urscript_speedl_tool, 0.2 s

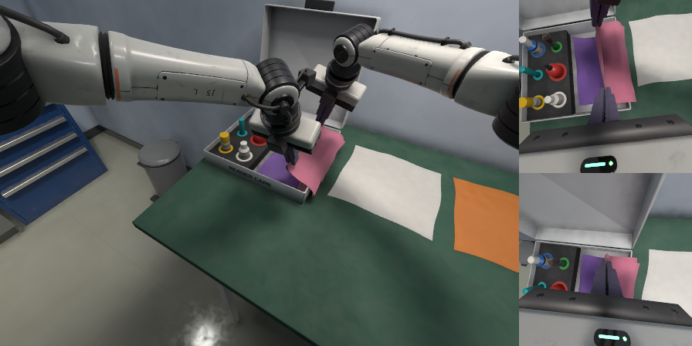R 183 384 591, 0 91 41, 84 22 -49, 2. L 81 383 422, 23 89 39, 86 0 -50, 2. Base. Head -5 46. Camera 483, 0 72 70, 100 0 0

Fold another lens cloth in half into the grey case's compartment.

speedl(in_tool([-0.034, -0.052, 0.075, 0.09, 0.06, 0.06]), a=5) # right
rq_move(249) # right
speedl(in_tool([-0.028, -0.076, 0.059, 0.01, 0.05, 0.01]), a=5) # left
rq_move(249) # left
set_base([0.000, 0.000, 0.00])
set_head([0.00, 0.00])
